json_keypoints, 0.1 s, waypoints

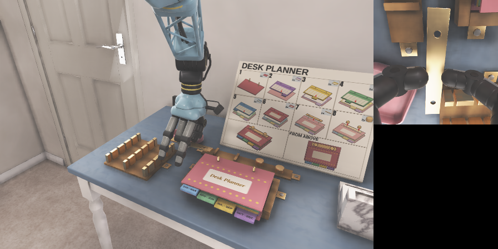R 807 -109 41, -4 -1 -100, -99 -12 4, 14, tips 0 -21 158, 30 114 166, 0 17 160, -30 113 166. Base. Camera 293 -522 450, 68 57 -46, 63 -77 -2
{"arm": {"points": [811.8, -108.1, 161.1, 823.8, -107.1, 40.4, 789.6, -111.1, 41.9], "thumb": [0.0, -20.9, 157.6], "index": [30.3, 113.9, 165.7], "middle": [0.0, 16.8, 160.4], "ring": [-30.3, 113.2, 165.9]}, "base": [0.0, 0.0, 0.000]}

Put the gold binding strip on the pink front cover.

{"arm": {"points": [811.7, -107.9, 161.1, 816.4, -107.8, 40.8, 796.6, -110.1, 41.7], "thumb": [0.0, -19.0, 156.8], "index": [30.3, 113.1, 166.0], "middle": [0.0, 14.0, 159.1], "ring": [-30.3, 113.8, 165.5]}, "base": [0.2, 0.0, 0.000]}
